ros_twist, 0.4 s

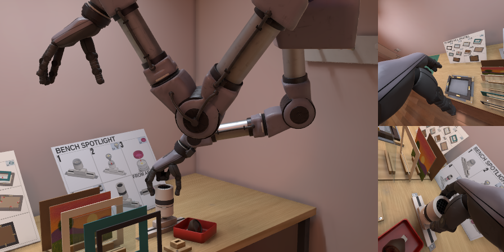R 389 -347 133, -1 -1 -100, 100 0 -1, 64, tips 15 8 124, 24 86 125, 5 86 125, -11 40 66, -27 37 59. L 511 93 533, 0 0 -100, -100 0 0, 96, tips 15 12 123, 26 -105 124, 5 -106 125, -16 -106 122, -40 -102 103. Base. Camera 119 1152 632, 12 -97 -19, -99 -13 -1

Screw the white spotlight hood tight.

right_twist: {linear: {x: 0.001, y: -0.001, z: 0.000}, angular: {x: 0.01, y: 0.02, z: 1.92}}
right_gripper: {position: 0.063}
right_thumb: {thumb_x: 0.000, thumb_y: 0.000, thumb_z: 0.000}
right_index: {index_x: 0.000, index_y: 0.000, index_z: 0.000}
right_middle: {middle_x: 0.000, middle_y: 0.000, middle_z: 0.000}
right_ring: {ring_x: 0.000, ring_y: 0.000, ring_z: 0.000}
right_little: {little_x: 0.000, little_y: 0.000, little_z: 0.000}
left_twist: {linear: {x: 0.000, y: 0.000, z: 0.000}, angular: {x: 0.00, y: 0.00, z: 0.00}}
left_gripper: {position: 0.096}
left_thumb: {thumb_x: 0.000, thumb_y: 0.000, thumb_z: 0.000}
left_index: {index_x: 0.000, index_y: 0.000, index_z: 0.000}
left_middle: {middle_x: 0.000, middle_y: 0.000, middle_z: 0.000}
left_ring: {ring_x: 0.000, ring_y: 0.000, ring_z: 0.000}
left_little: {little_x: 0.000, little_y: 0.000, little_z: 0.000}
cmd_vel: {linear: {x: 0.000, y: 0.000}, angular: {z: 0.000}}
